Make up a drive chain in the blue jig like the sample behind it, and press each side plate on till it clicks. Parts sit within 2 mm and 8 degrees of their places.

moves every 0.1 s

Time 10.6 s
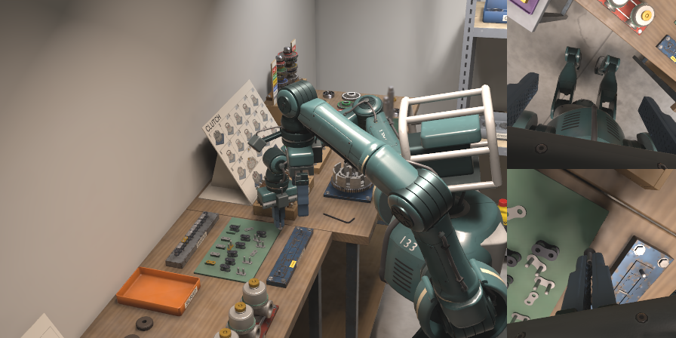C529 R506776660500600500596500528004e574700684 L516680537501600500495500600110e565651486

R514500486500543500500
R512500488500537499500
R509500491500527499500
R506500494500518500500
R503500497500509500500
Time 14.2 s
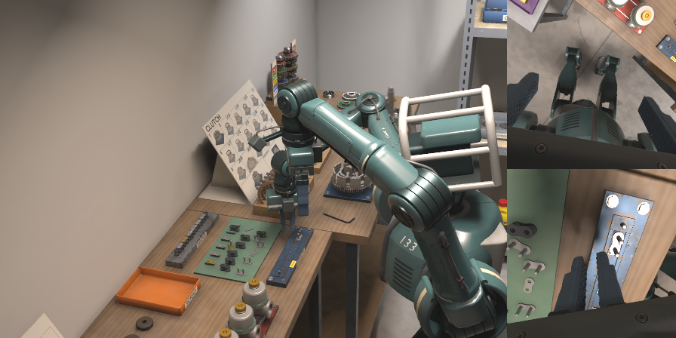C529 R510774650501600501598499518013e575697684 L516680538501600500495500600110e565651486

R468502494500451500500
R468504494500450500500
R470506495499452500500
R473507496499456501500
R478507497500465501500
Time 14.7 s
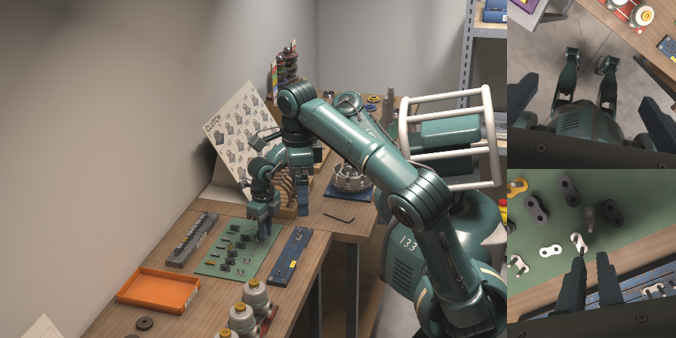C529 R494776646501600500550499587013e558694677 L516680537501600500495500600110e565650486

R485505497500476501500
R491503498500486500500
hold
R500500500500499500500
hold
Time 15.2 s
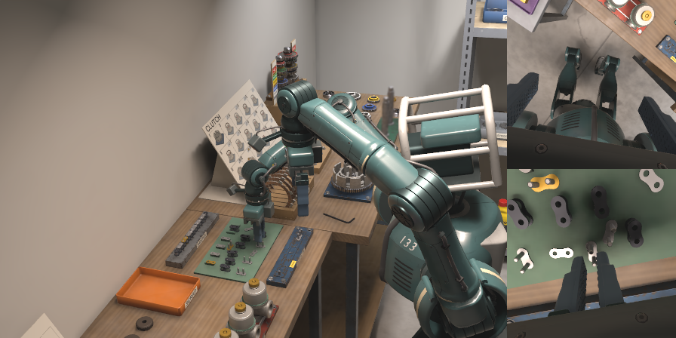C529 R491777646500600500534499594013e553694675 L516680537501600500495500600110e565650486

hold
R500503501
R500506500
R500509500
R500510500
